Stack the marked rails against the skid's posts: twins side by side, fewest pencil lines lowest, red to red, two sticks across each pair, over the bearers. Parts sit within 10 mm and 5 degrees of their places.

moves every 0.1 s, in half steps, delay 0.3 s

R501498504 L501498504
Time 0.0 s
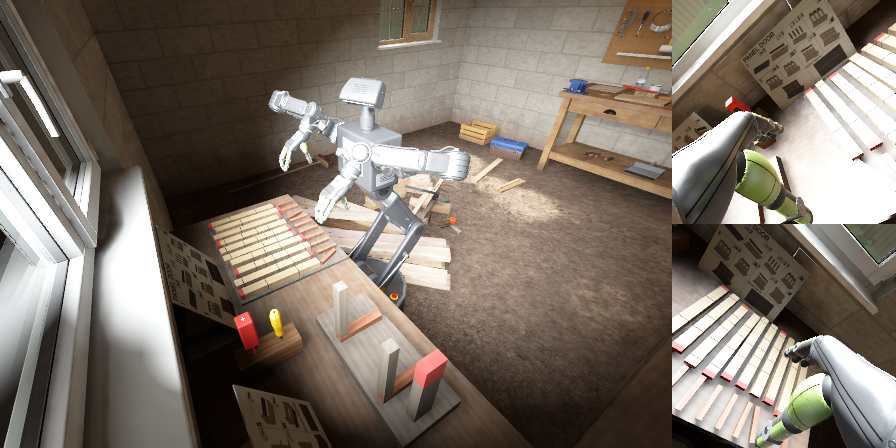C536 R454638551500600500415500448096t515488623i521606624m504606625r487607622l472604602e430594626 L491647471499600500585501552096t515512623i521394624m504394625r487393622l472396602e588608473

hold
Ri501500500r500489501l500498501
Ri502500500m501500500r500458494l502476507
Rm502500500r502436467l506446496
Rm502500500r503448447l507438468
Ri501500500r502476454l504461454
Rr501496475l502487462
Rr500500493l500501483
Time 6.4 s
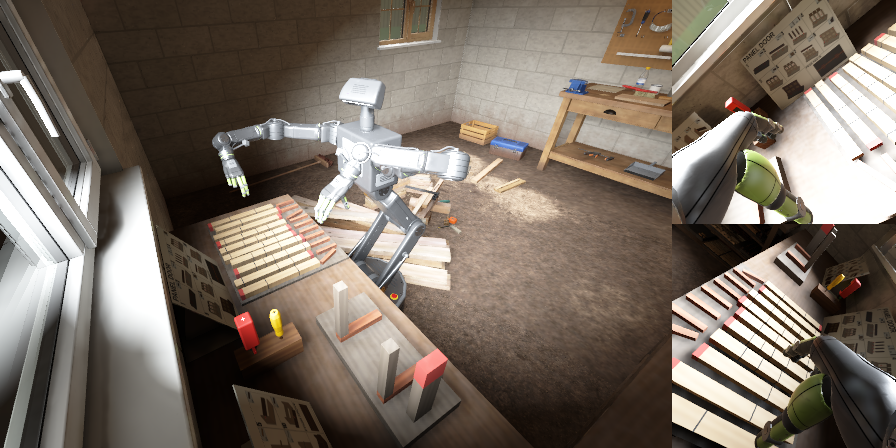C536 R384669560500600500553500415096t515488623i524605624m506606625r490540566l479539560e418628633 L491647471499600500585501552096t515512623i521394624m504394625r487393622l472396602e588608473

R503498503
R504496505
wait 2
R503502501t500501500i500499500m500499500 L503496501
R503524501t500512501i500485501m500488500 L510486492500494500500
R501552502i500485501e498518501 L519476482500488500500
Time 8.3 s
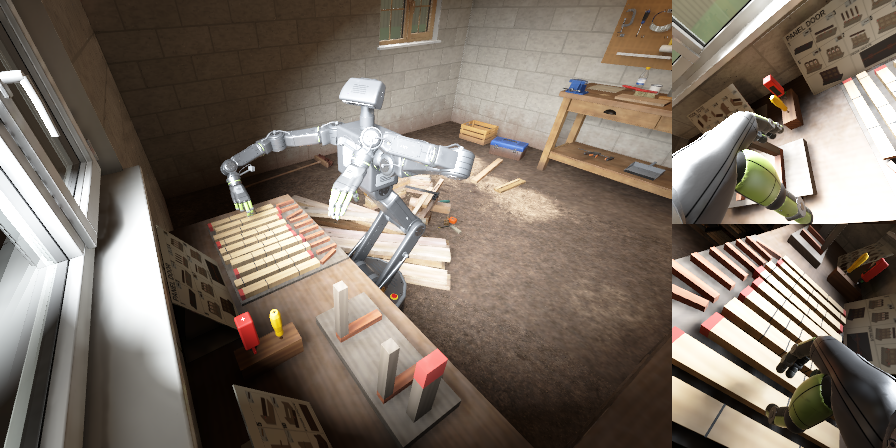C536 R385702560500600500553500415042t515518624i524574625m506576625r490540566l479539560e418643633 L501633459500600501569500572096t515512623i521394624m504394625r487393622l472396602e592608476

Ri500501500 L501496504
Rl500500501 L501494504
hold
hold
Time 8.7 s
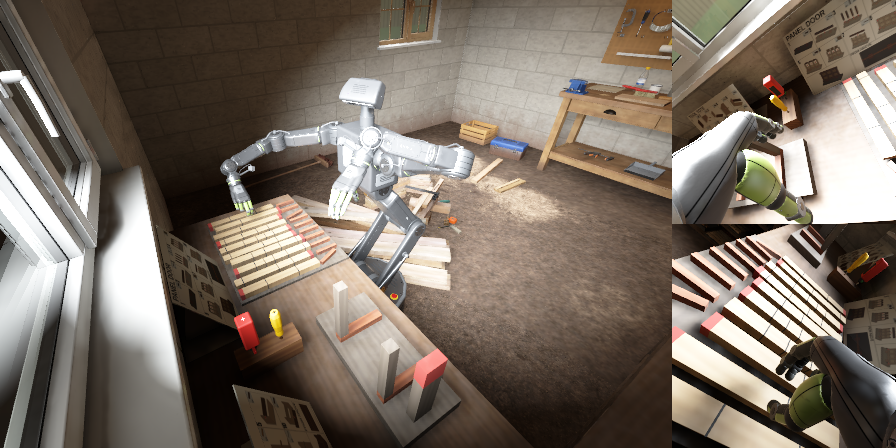C536 R384702560500600500553500415033t515523624i524571625m506572625r490540566l479539559e418643633 L501633459500600500569500572096t515512623i521394624m504394625r487393622l472396602e592608476

L501498504
hold
R500506504
R497520508
R497528508497500499500
R498528505
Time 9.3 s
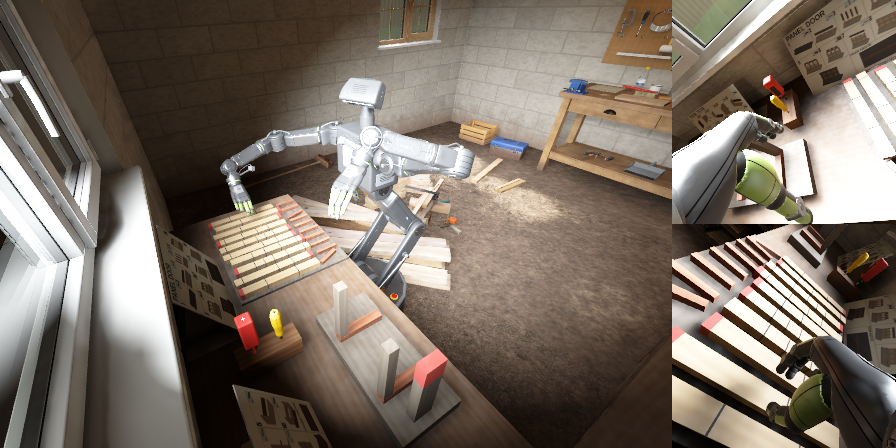C536 R384702560500600500553500415038t515520624i524573625m506574625r490540567l479539560e418643633 L501633459500600500569500572096t515512623i521394624m504394625r487393622l472396602e592607476

R500528504498500501500
R501524504
R500520506
R495516510
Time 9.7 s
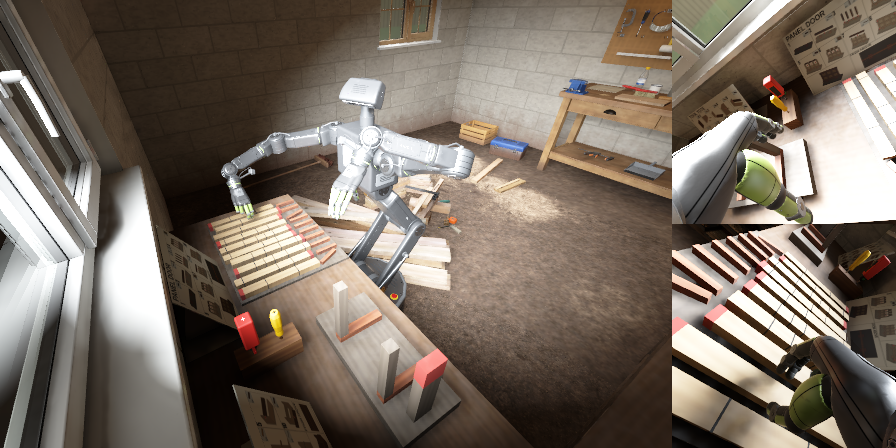C536 R384707561501600499553499415038t515520624i524573625m506574625r490540567l479539560e418646633 L501633459500600500569500572096t515512623i521394624m504394625r487393622l472396602e592607476

R494512513
R496508512t500498501
Rt500497501
hold
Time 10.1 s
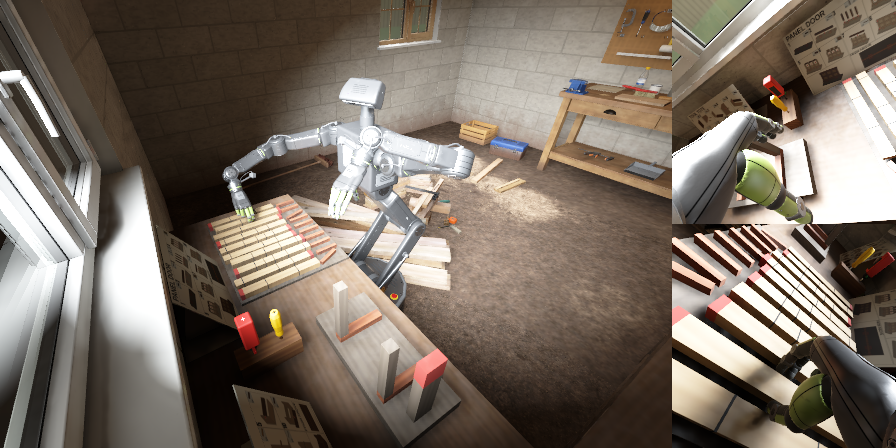C536 R383712562500600499553499415037t515522624i524574625m506574625r490540567l479539560e419649632 L502633459500600500569500572096t515512623i521394624m504394625r487393622l472396602e592607476

hold
Rt500498500
Rt500498500
hold
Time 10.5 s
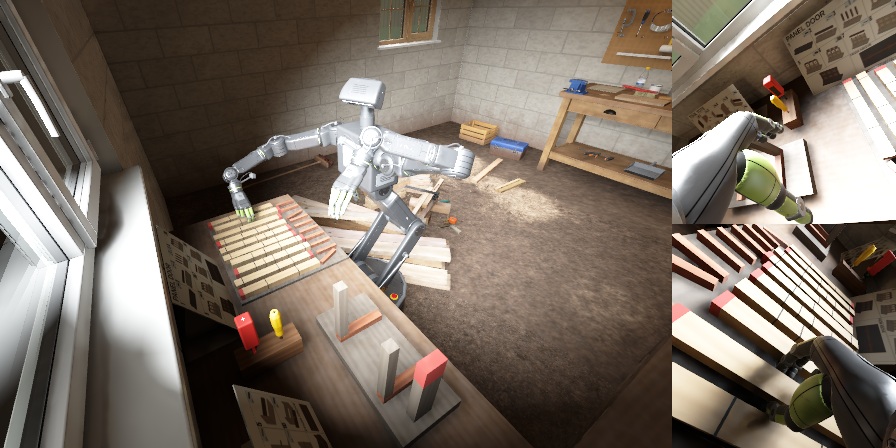C536 R383713563500600499553499415038t515521625i524574625m506574625r490540567l479539560e419649632 L501633459500600500569500572096t515512623i521394624m504394625r487393622l472396602e592607476

hold
hold
Rt500511500i500489500m500489500
Rt501511498i500496499m500496499r500500499l500500499
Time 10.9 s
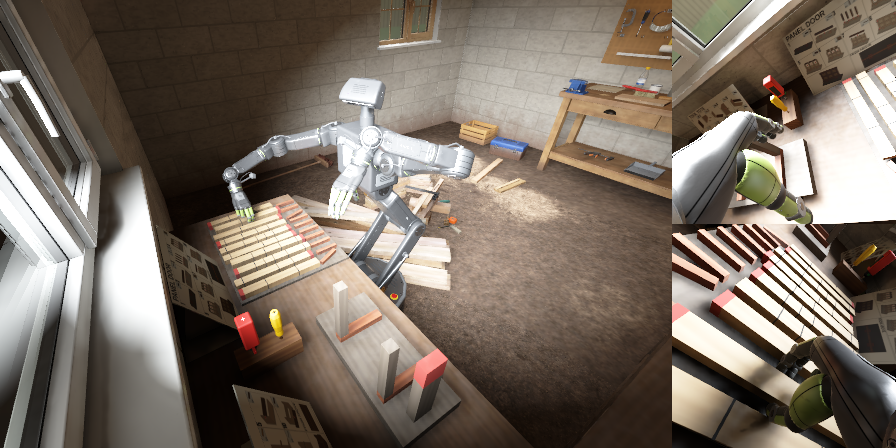C536 R382713563500600499553499415040t515519625i524574625m506574625r490540567l479539560e419649632 L501633459500600500569500572096t515512623i521394624m504394625r487393622l472396602e592607476

R501500502t502524494i499490498m500491497r500500497l501500497
R501500502t504536486i498485495m500487494
Rt504538484i498481494m499483493r500500497
R503492501t504539483i497478493m499480492r500500497l501500497
R503464501r500500497
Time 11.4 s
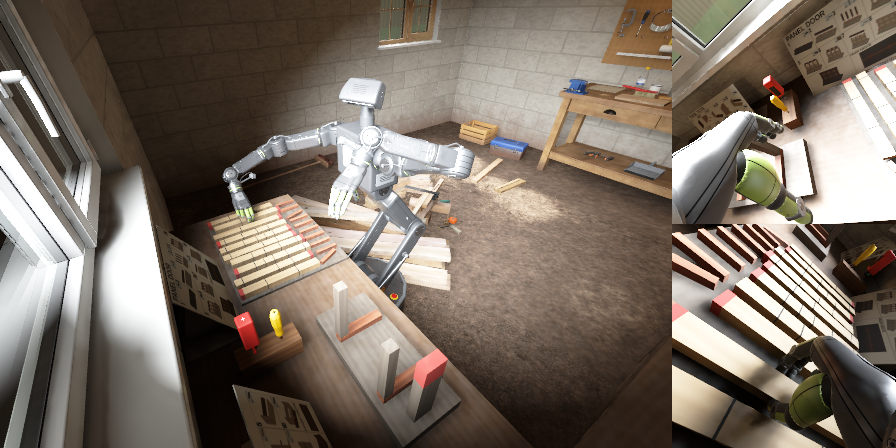C536 R382713563500600499553499415031t515525624i524571625m506571625r490540564l479539558e419649632 L501633459500600500569500572096t515512623i521394624m504394625r487393622l472396602e592607476

R502434499500502500500r500500497e496462512
R507422497500506500500r500500497l500500498
R516430492500510500500
R535454478500522500500r500501497l500501498
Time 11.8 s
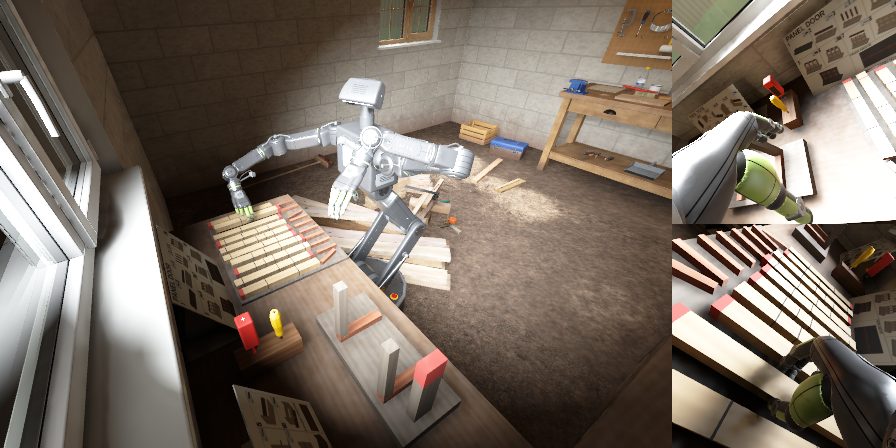C536 R383709563500600499553499415030t515526624i523570625m506570624r490540561l479539555e419648633 L501633459500600500569500572096t515512623i521394624m504394625r487393622l472396602e592607476

R554476467500534500500
R573490455500546500500e502470538
R583494449500552500500r499501498l500501499
R581492450498550501500
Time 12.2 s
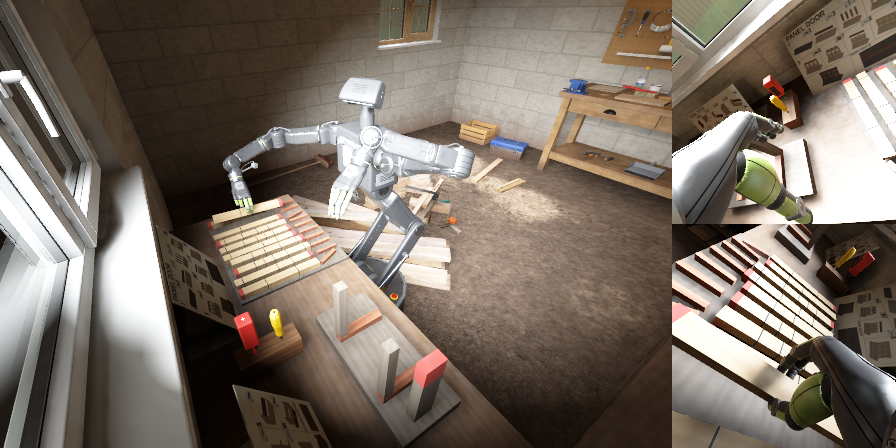C536 R388697559500600500542500409030t515526624i523570625m506570624r490540558l479540553e418641639 L501633459500600500569500572096t515512623i521394624m504394625r487393622l472396602e592607476

R575492454498546501500e501442487
R568494459499544498500r500502499l500501499e502436471
R564494461499542498500e502450461
R564496461499540498500e500480460
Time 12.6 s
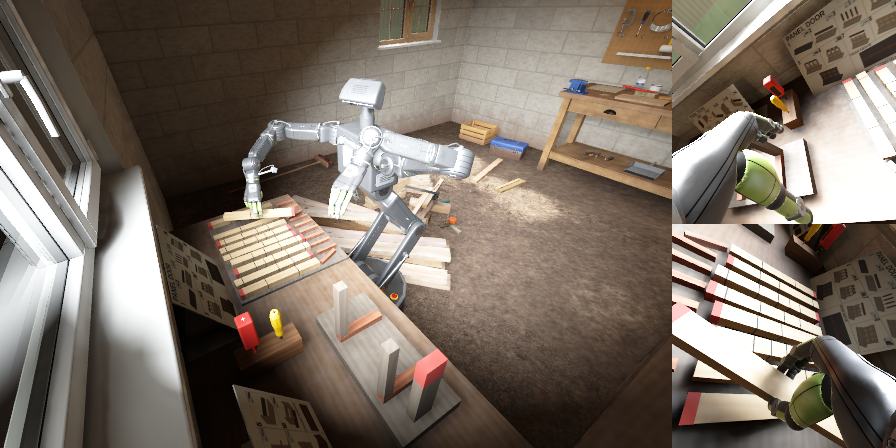C536 R406696547499600500503500400030t515526624i523570625m506570624r490541556l479541552e419629643 L502633459500600500569500572096t515512623i521394624m504394625r487393622l472396602e592607476

R568494459499542498500e496514456
R577494454500550500500e495530442
R581492448498556501500
R585490442498558501500
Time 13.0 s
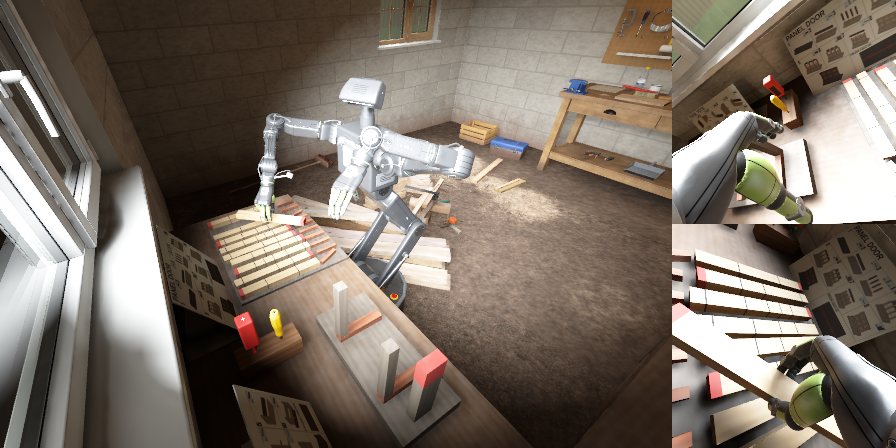C536 R421696538500600500473500404030t515526624i523570625m506570624r490543556l478542551e418624634 L501633459500600500569500572096t515512623i521394624m504394625r487393622l472396602e592607476

R587492441498558501500
R588492445498556501500e536502371
R583492449500554500500e551500369
R572494458500546500500
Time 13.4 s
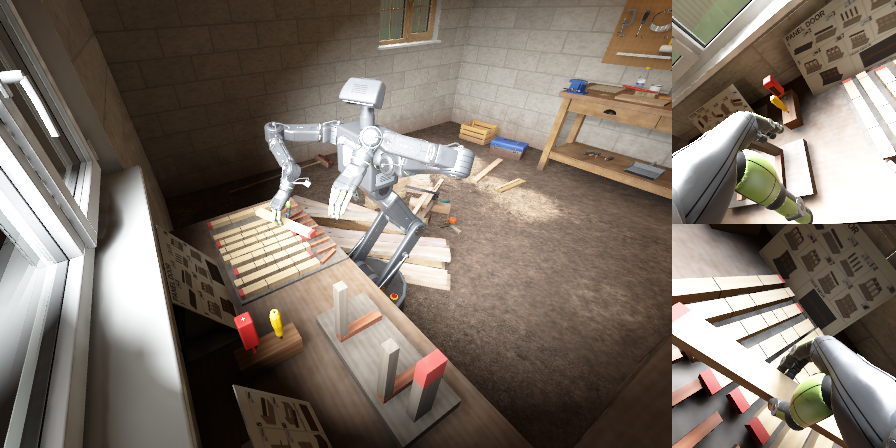C536 R437695528500600500440500420030t515526624i523570625m506570624r490543556l478542551e419628620 L501633459500600500569500572096t515512623i521394624m504394625r487393622l472396602e592607476

R556496468500538500500
R537496479500526500500
R522496490500514500500t503538483e520514469
R509496496e510512486
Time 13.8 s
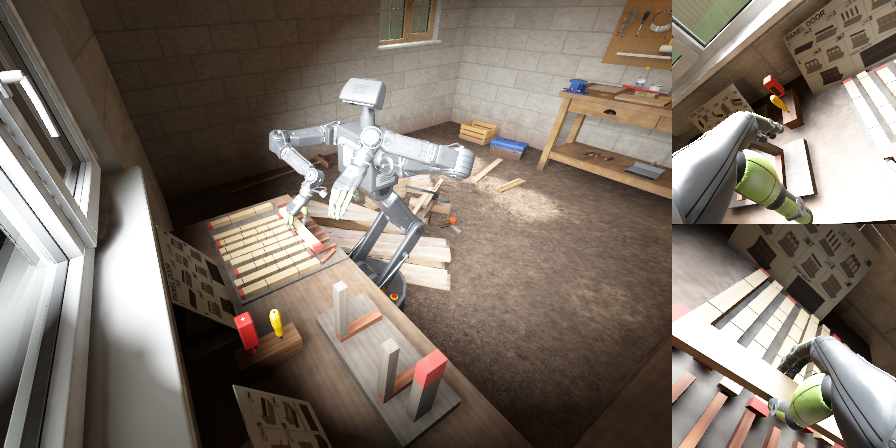C536 R454694517500600500415500447030t515526624i523570625m506570624r490543556l478542551e429629594 L502633459500600500569500572096t515512623i521394624m504394625r487393622l472396602e592607476

Re504504494
R501496502500500500500
R501496502
B500501500
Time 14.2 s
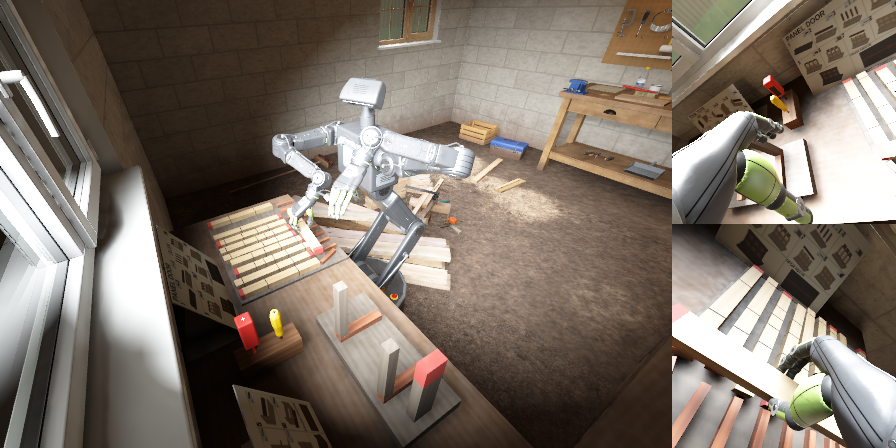C536 R458694514500600500411500455030t514526624i523570625m506570624r490543556l478542551e433631586 L501633459500600500569500572096t515512623i521394624m504394625r487393622l472396602e592606476

B500504500
B501509501
B501515502
B501521502
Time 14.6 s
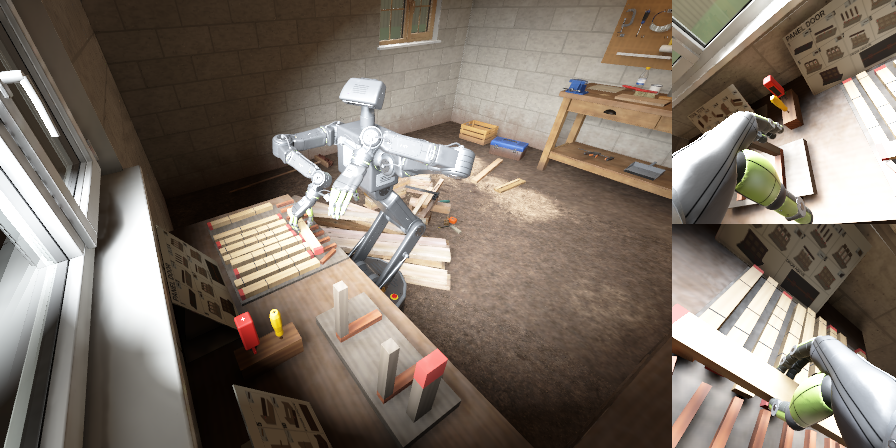C536 R458694514500600500411500455030t514526624i523570625m506570624r490543556l478542551e434631585 L502633459500600500569500572096t515512623i521394624m504394625r487393622l472396602e592607476

B501527502
B502532503
B502537503
B503541504
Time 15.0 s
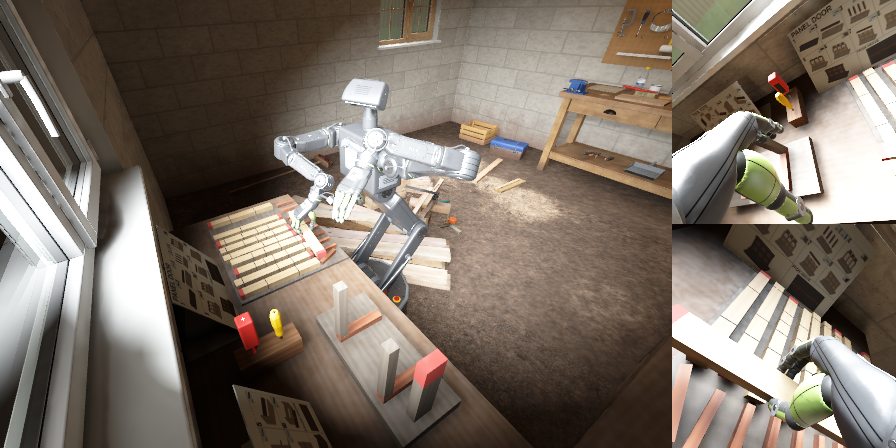C536 R462694508500600500411500455030t514526624i523570625m506570624r490543556l478542551e437631580 L505633452500600500569500572096t515512623i521394624m504394625r487393622l472396602e595607471

B503544504
B503548504
B503551504
B503554505
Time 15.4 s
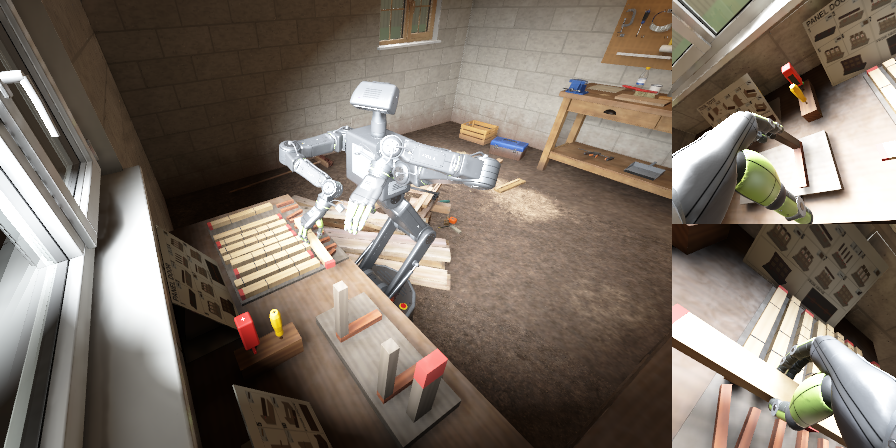C536 R472694489500600500411500454030t514526624i523570625m506570624r490543556l478542551e446631560 L516633435500600500568500573096t515512623i521394624m504394625r487393622l472396602e606607453

B503557506
B503558505
B503559505
B503561505
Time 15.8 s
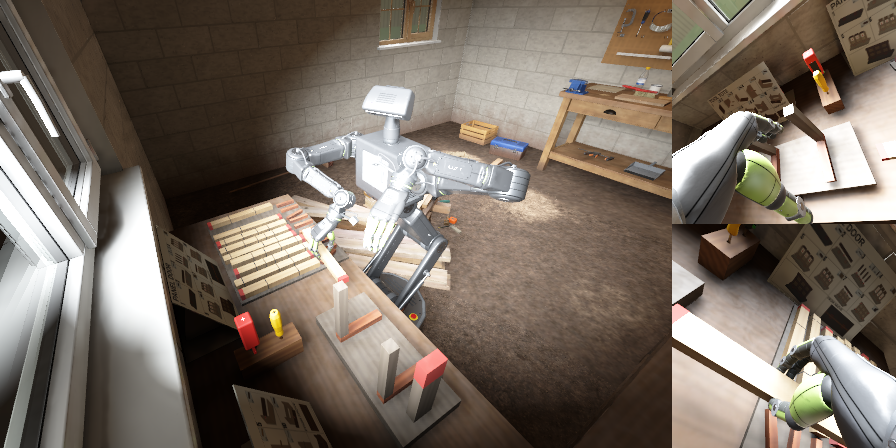C536 R482694471500600500412500453030t514526624i523570625m506570624r490543556l478542551e455631544 L528633417500600500567500574096t515512623i521394624m504394625r487393622l472396602e616607439

B503561506
B503560506
B503560505
B503558505
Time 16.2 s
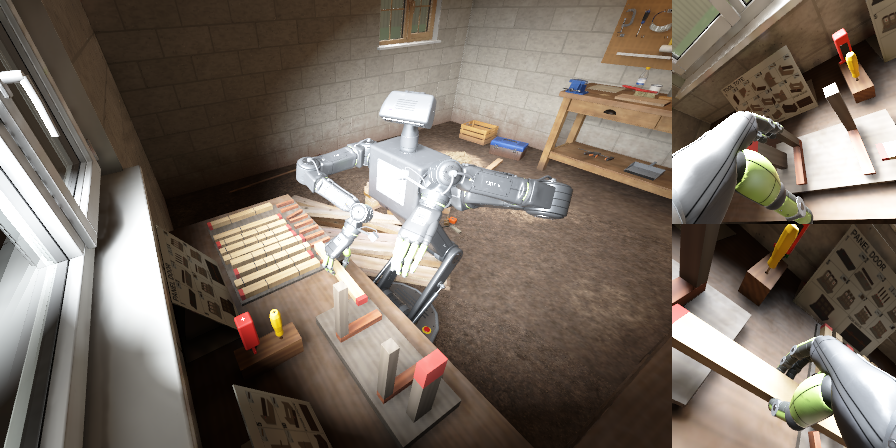C536 R497694447500600500413500451030t514526624i523570625m506570624r490543556l478542551e468631520 L543633394500600500566500575096t515512623i521394624m504394625r487393622l472396602e631607418

B503556505
B503553505
B503550504
B503547504
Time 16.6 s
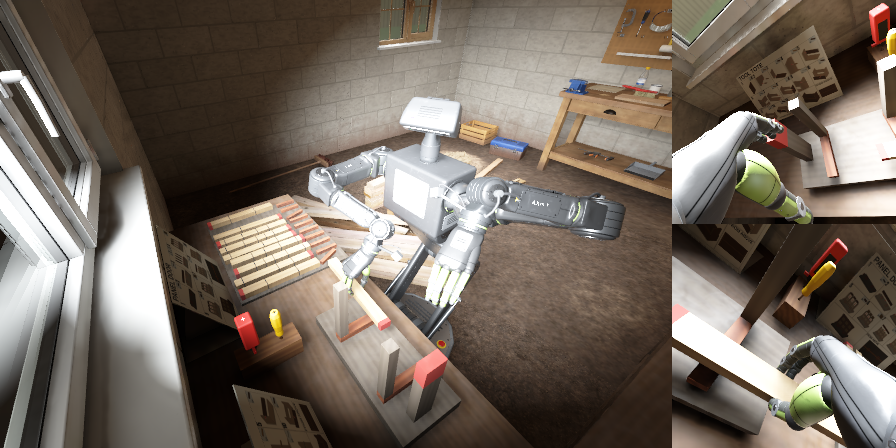C536 R512694424500600500413500450030t514526624i523570625m506570624r490543556l478542551e481631496 L559633371500600500565500576096t515512623i521394624m504394625r487393622l472396602e646607396

B503543504
B502539504
B502534503
B502529503
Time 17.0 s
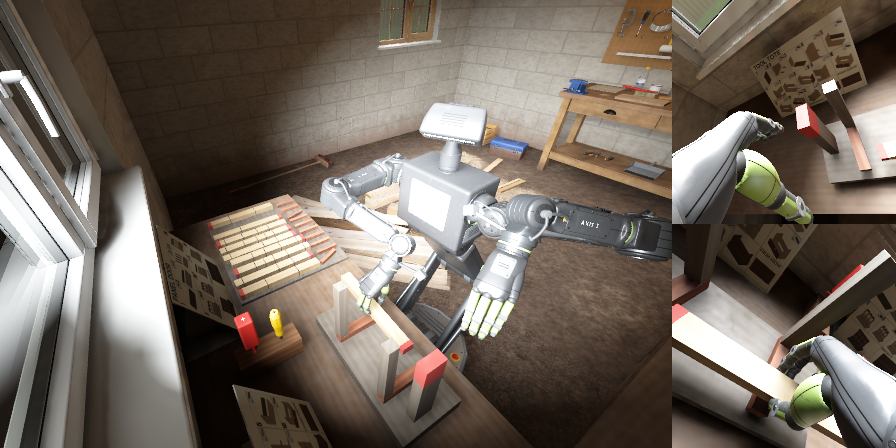C536 R524694405500600500414500449030t514526624i523570625m506570624r490543556l478542551e493631476 L572633353500600500564500577096t515512623i521394624m504394625r487393622l472396602e659606378

B501524502
B501518502
B501513501
B501508501
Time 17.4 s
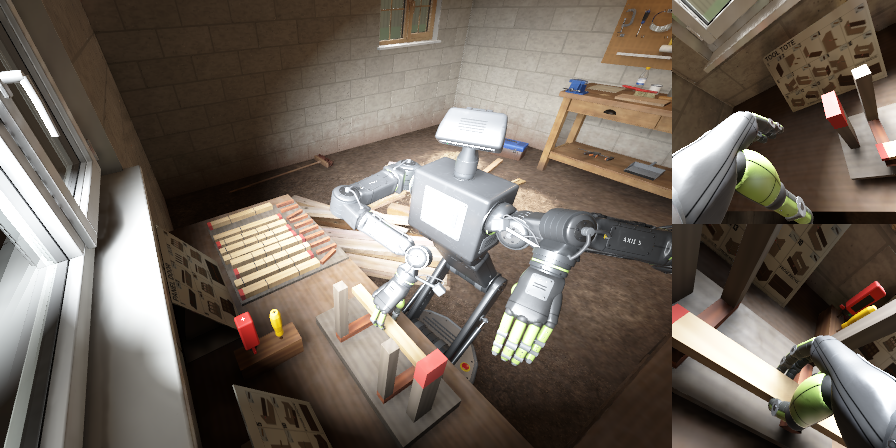C536 R533694392500600500415500448030t514526624i523570625m506570624r490543556l478542551e501631462 L581633340500600500563500578096t515512623i521394624m504394625r487393622l472396602e668606366

hold
hold
hold
hold
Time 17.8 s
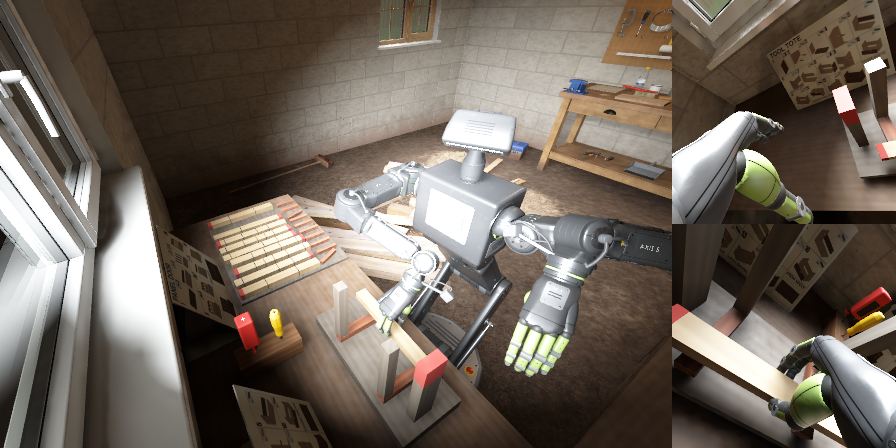C536 R535694387500600500415500448030t514526624i523570625m506570624r490543556l478542551e504631457 L584633336500600500563500578096t515512623i521394624m504394625r487393622l472396602e672606361

hold
R484498487e498518501
R465498475e495530504
R449500468
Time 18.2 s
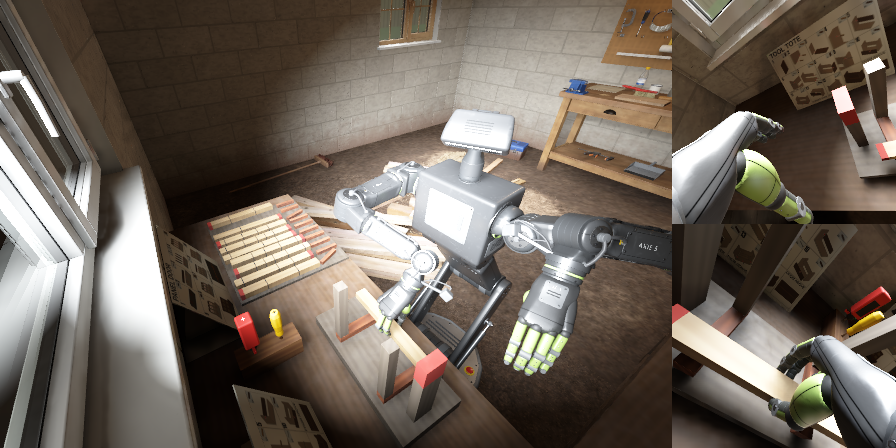C536 R535694388500600500415500448030t514526624i523570625m506570624r490543556l478542551e505631456 L583633336500600500563500578096t515512623i521394624m504394625r487393622l472396602e672606361

R446502465
R448502464498502501500
R457506467e505530496
R472512476e507542495
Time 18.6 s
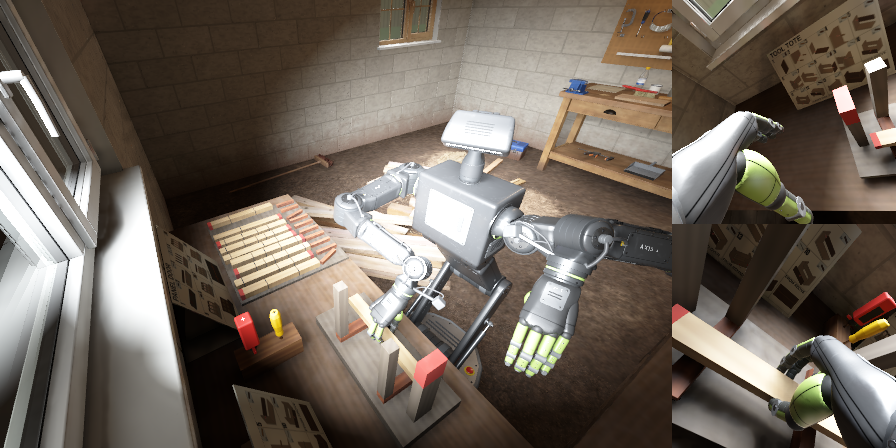C536 R527695381500600500415501448030t514526624i523570625m506570624r490543556l478542551e504636457 L584633336500600500563500578096t515512623i521394624m504394625r487393622l472396602e672607361

R485518489e507534495
R495518498e503526501
R499516503e504524499
R501506504
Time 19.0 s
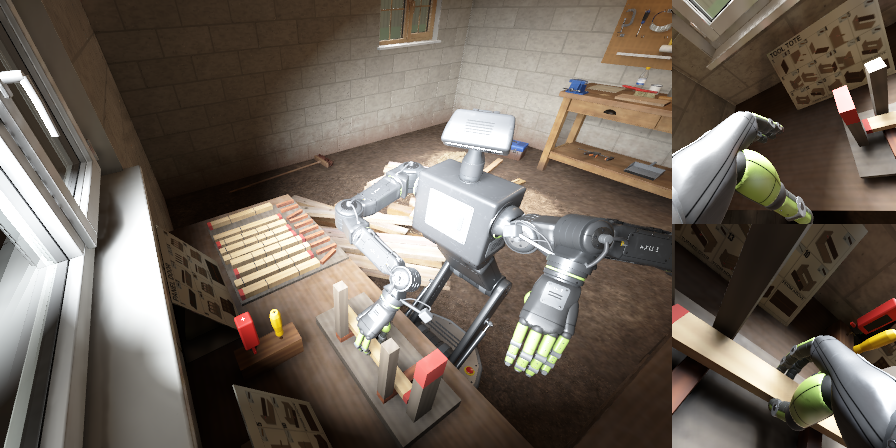C536 R519698375500600500414501448030t514526624i523570625m506570624r490543556l478542551e505641457 L584633336500600500563500578096t515512623i521394624m504394625r487393622l472396602e672607361

hold
hold
R501502502t503530489i499484495m500485495
Rt501511498i500494499m500495499
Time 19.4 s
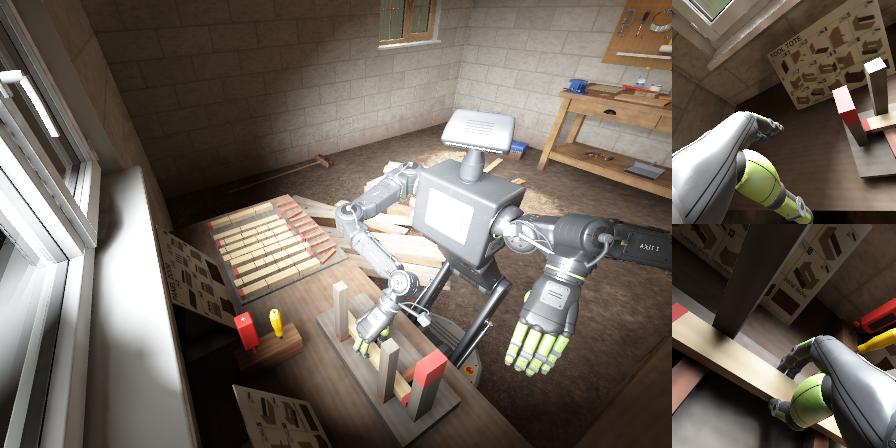C536 R518700374500600500414500448030t514526624i523570625m506570624r490543556l478542551e505645457 L584633336500600500563500578096t515512623i521394624m504394625r487393622l472396602e672607361

R501500504t500499500i500501500m500501500
Rt500497500i499503500m500503500
Rt500496500i499505500m500505500
Rt500492500i500507500m500507500r500498504l500499504
Rt501494500i501505500m500505500r500499504l500499503
R501494502t501497500i501500500m500500501r500498507l501498506
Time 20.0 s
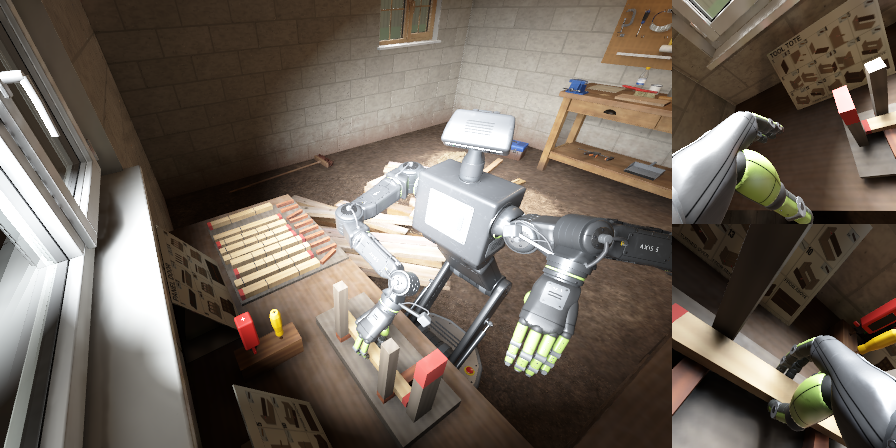C536 R518700374500600500414500448034t514523624i523572625m506572625r490543556l478542551e505645457 L584633336500600500563500578096t515512623i521394624m504394625r487393622l472396602e672607361

R499476503m500498500l500500503
R502458506r500500504l500500503
R513456518r500500502l500500502
R528466534r500500502
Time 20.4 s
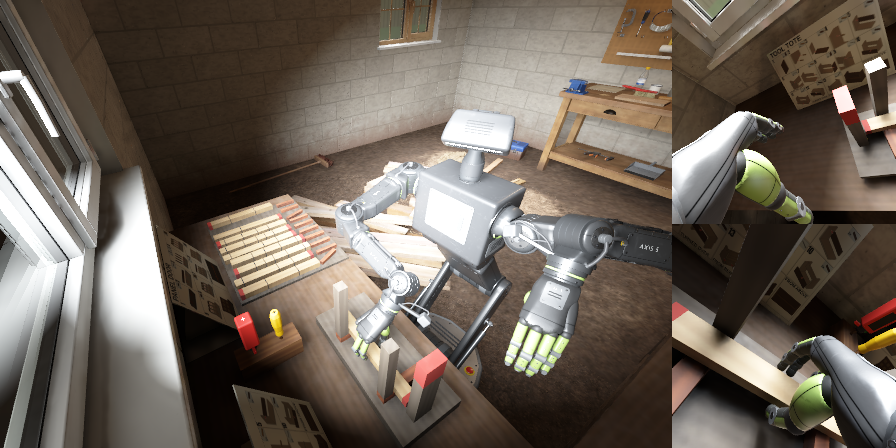C536 R518700374500600500414500448046t515517624i523578625m506578625r490541560l478540554e505645457 L584633336500600500563500578096t515512623i521394624m504394625r487393622l472396602e672607361

R540474555500498500500
R543478574500492500500r500500502l500500501
R523478583500482500500e462484551
R496474589502470499500
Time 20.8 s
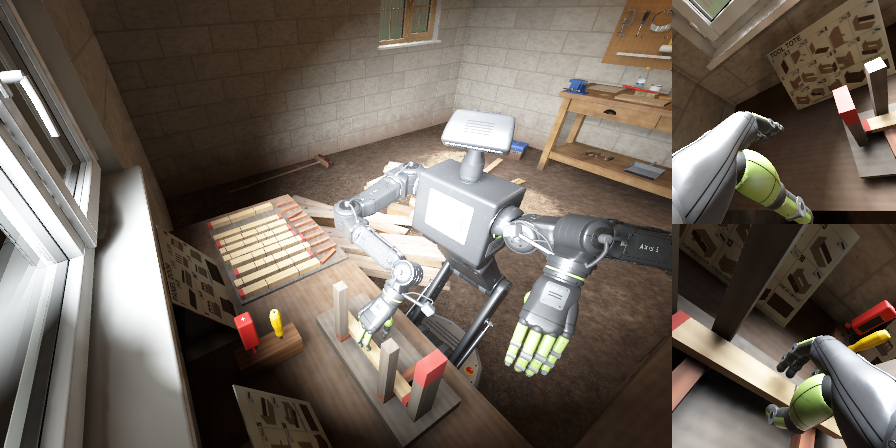C536 R521693378500600500414500448044t515517624i524576625m506576625r490541564l478540558e503642458 L584633336500600500563500578096t515512623i521394624m504394625r487393622l472396602e672607361

R466470596502458499500l501499501
R445470598501450497500
R432478597501448497500e454488659
R422484594500446500500e470488670
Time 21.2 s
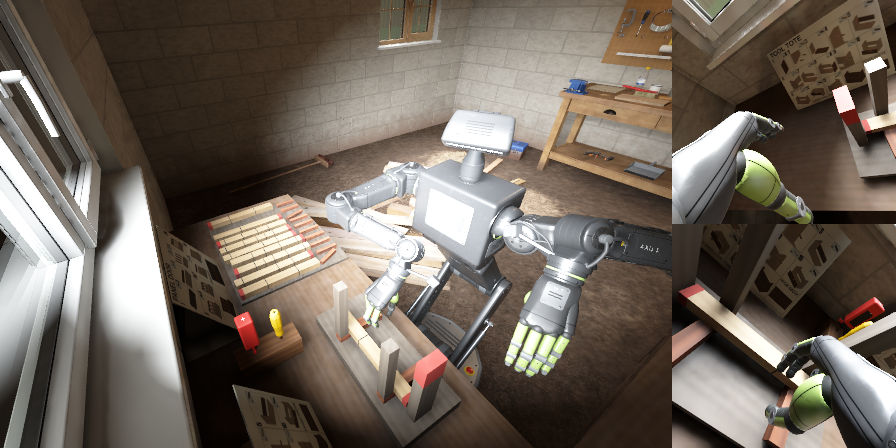C536 R525687397500600499425499434044t515517624i524576625m506576625r490541566l478540559e491638477 L584633336500600500563500578096t515512623i521394624m504394625r487393622l472396602e672607361

R416492588500446500500
R411502581500446500500
R406508574500450500500
R404514569500452500500
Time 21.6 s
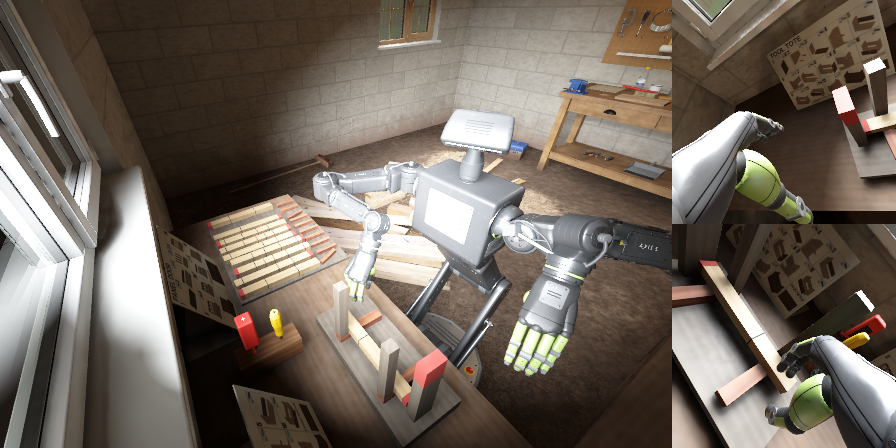C536 R512683415500600499451499413044t515517624i524576625m506576625r490541566l479539560e485637503 L583633336500600500563500578096t515512623i521394624m504394625r487393622l472396602e672607361

R402520563500452500500
R399526560500452500500
R397532556500452500500
R396536552498454501500
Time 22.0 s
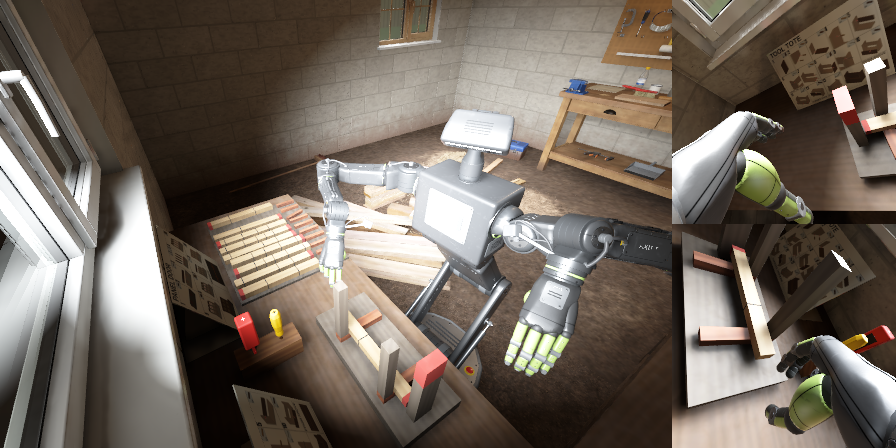C536 R489685432500600499491499400044t515517624i524576625m506576625r490541566l479539560e488639534 L584633336500600500563500578096t515512623i521394624m504394625r487393622l472396602e672607361

R398538547498454501500
R400538542501458502500e488520451
R409536537501464502500e485516437
R423530529501470502500e488512434
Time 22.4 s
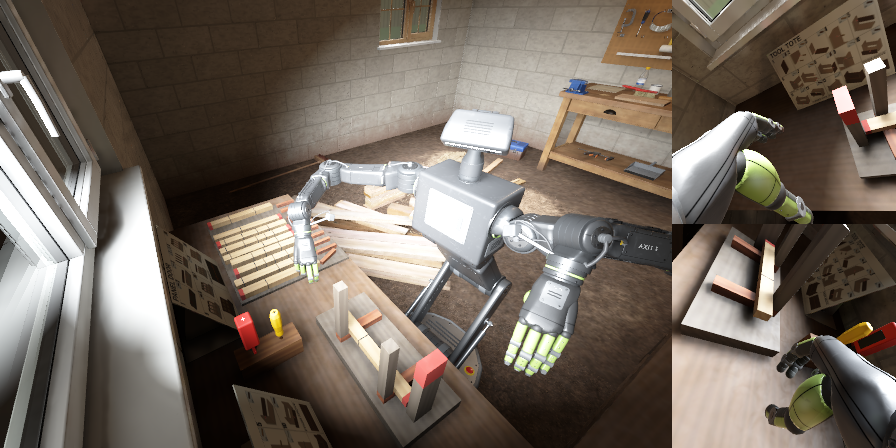C536 R466693443501600499525499403044t515517624i524576625m506576625r490541566l479539560e489644533 L583633336500600500563500578096t515512623i521394624m504394625r487393622l472396602e672607361

R447522523501478502500e491508443
R467512515501486502500
R484504508
R495500504501498502500
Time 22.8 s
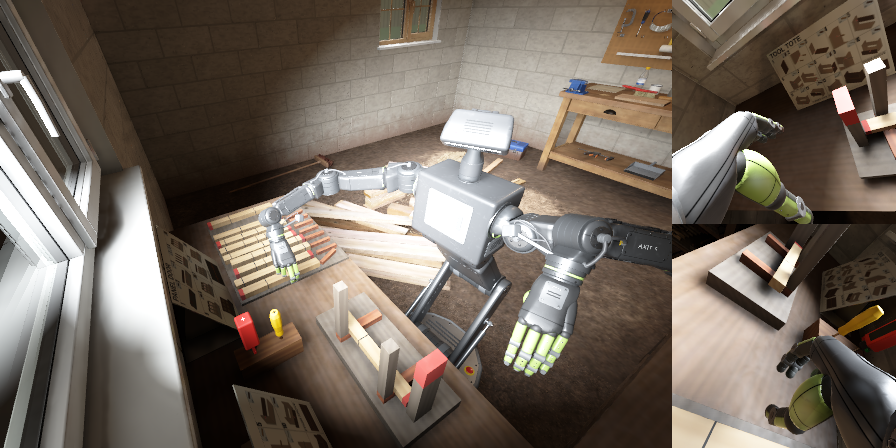C536 R449700450501600499546498411044t515517624i524576625m506576625r490541566l479539560e486647523 L583633336500600500563500578096t515512623i521394624m504394625r487393622l472396602e672607361

hold
hold
hold
B500496500
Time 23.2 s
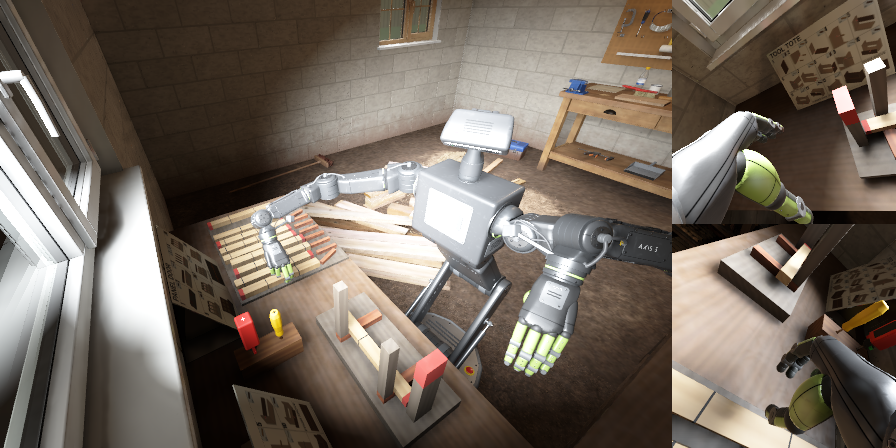C536 R444702451501600499552499415044t515517624i524576625m506576625r490541566l479539560e486648517 L583633336500600500563500578096t515512623i521394624m504394625r487393622l472396602e672607361

B499489500
B498480500
B498471500
B497463500
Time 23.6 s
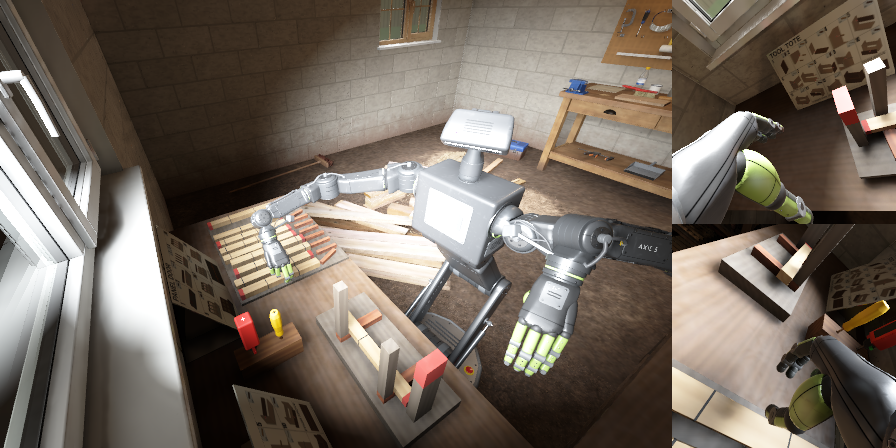C536 R444702452500600499552499415044t515517624i524576625m506576625r490541566l479539560e485647518 L583633337500600501563500578096t515512623i521394624m504394625r487393622l472396602e672607361

B496457500
B496450500
B496445500
B495441500
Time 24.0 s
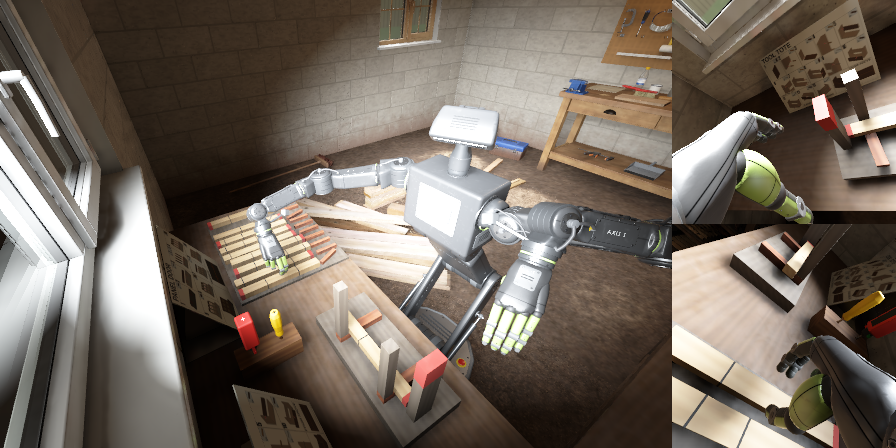C536 R437702464500600499552499415044t515517624i524576625m506576625r490541566l479539560e479648528 L576633349500600500563500578096t515512623i521394624m504394625r487393622l472396602e666606371

B494438500
B494435500
B495434500
B495433500
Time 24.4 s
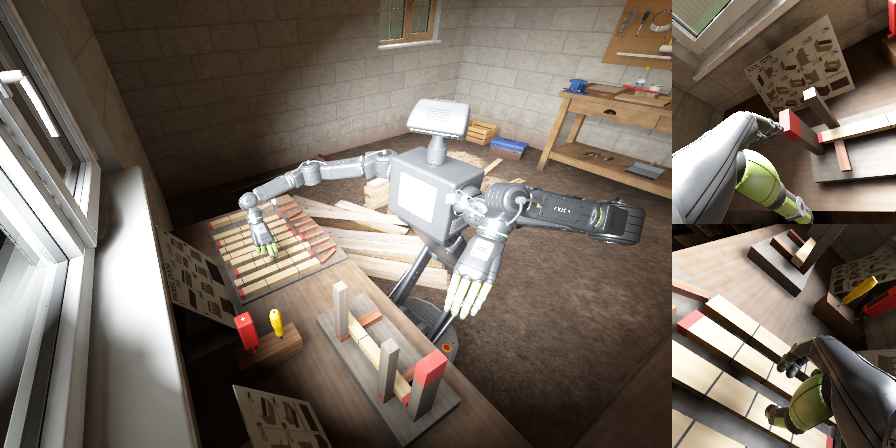C536 R424702485500600499552499415044t515517624i524576625m506576625r490541566l479539560e467647548 L563633369500600500563500578096t515512623i521394624m504394625r487393622l472396602e653607391

B495435500
B495438500
B495441500
B495445500
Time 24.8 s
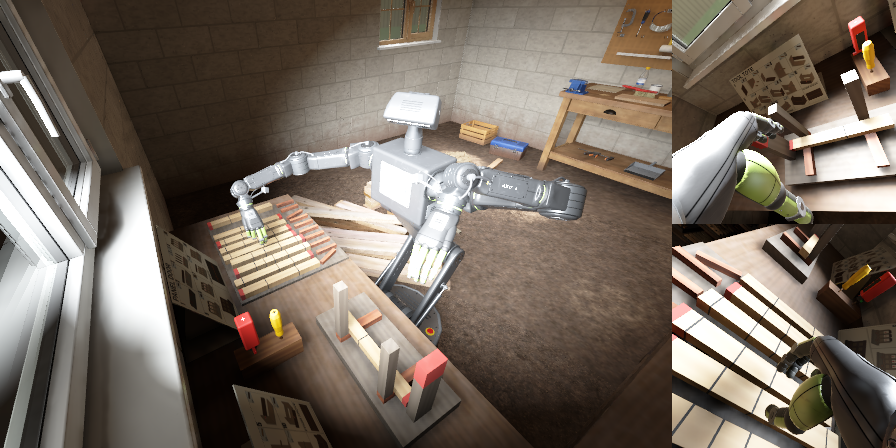C536 R409702509500600499552499415044t515517624i524576625m506576625r490541566l479539560e452647572 L548633394500600500563500578096t515512623i521394624m504394625r487393622l472396602e638607416

B496450500
B496457500
B497464500
B498472500
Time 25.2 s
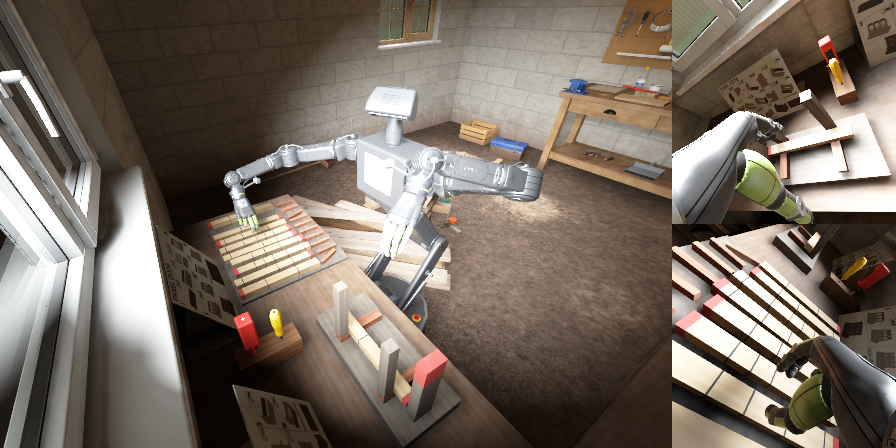C536 R395702531500600499552499415044t515517624i524576625m506576625r490541566l479539560e438647594 L534633416500600500563500578096t515512623i521394624m504394625r487393622l472396602e625607438

B499480500
B499489500
hold
hold
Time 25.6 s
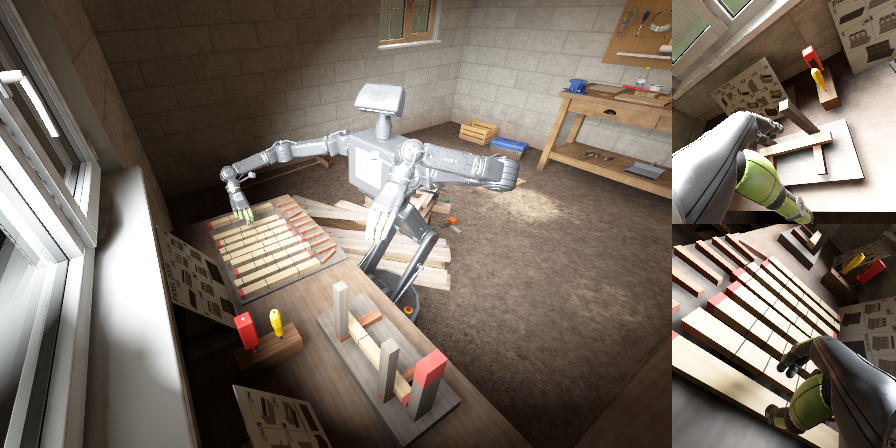C536 R387702545500600499552499415044t515517624i524576625m506576625r490541566l479539560e429647610 L526633430500600500563500578096t515512623i521394624m504394625r487393622l472396602e615607453

hold
hold
hold
R498514507
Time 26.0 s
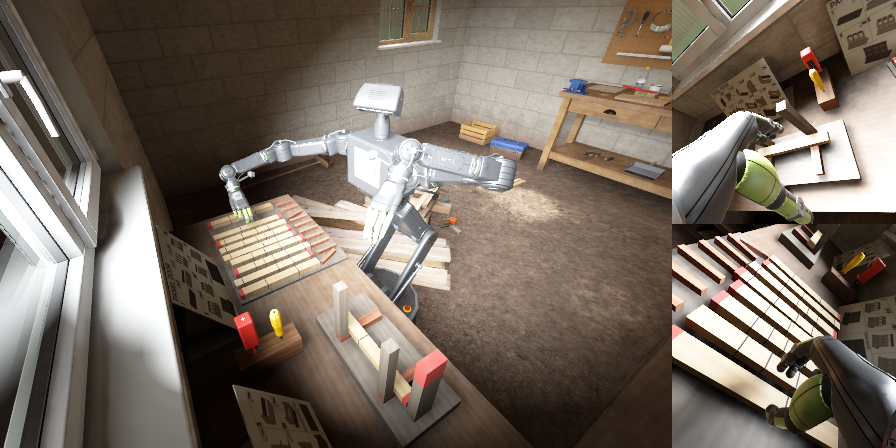C536 R387702545500600499552499415044t515517624i524576625m506576625r490541566l479539560e428647611 L526633429500600500563500578096t515512623i521394624m504394625r487393622l472396602e615607454

R499528509
R500532506
R500528504
R498526507
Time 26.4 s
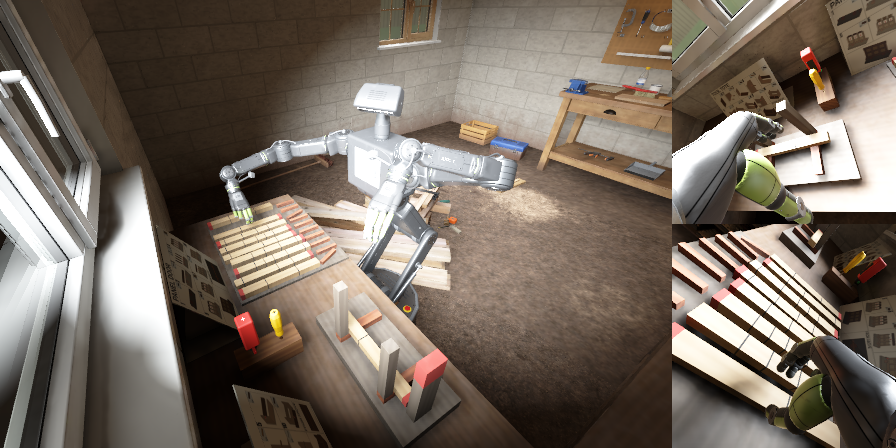C536 R387705546500600499552499415044t515517624i524576625m506576625r490541566l479539560e429649610 L526633430500600500563500578096t515512623i521394624m504394625r487393622l472396602e615607454

R495524510
R494518513
R495514515
R496508512
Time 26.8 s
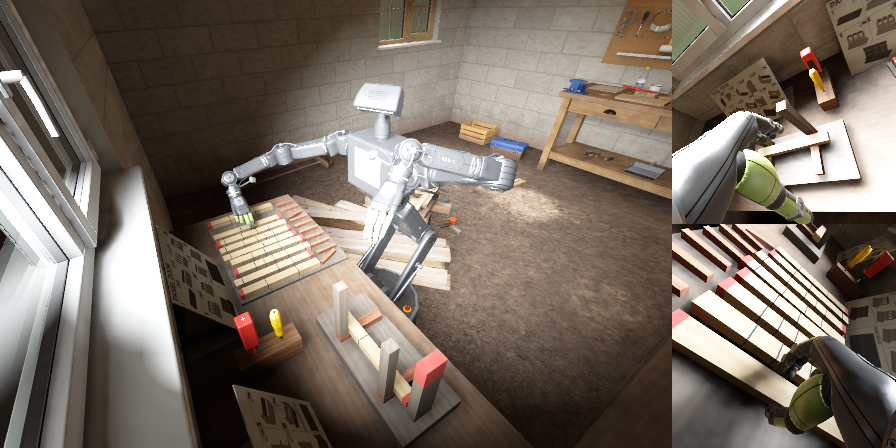C536 R386710546500600499552499415044t515517624i524576625m506576625r490541566l479539560e429651610 L526633430500600500563500578096t515512623i521394624m504394625r487393622l472396602e615607454

hold
hold
hold
hold
